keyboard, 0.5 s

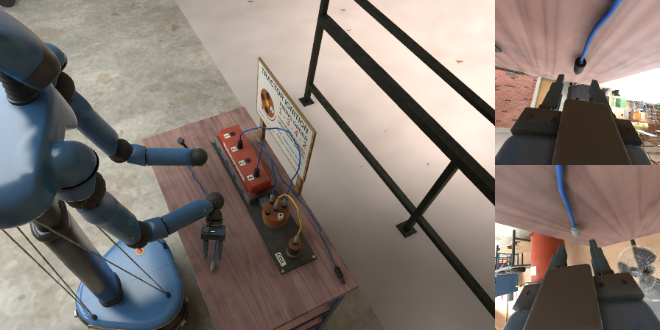R -122 1458 616, -4 71 -70, 100 0 -6, 45. L -284 1457 1116, -42 71 57, -81 0 -59, 50. Base. Camera 2319, 1 81 59, 100 -1 0

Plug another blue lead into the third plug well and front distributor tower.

R> a1 f8 s8 x12 L> a6 f9 w6 x12
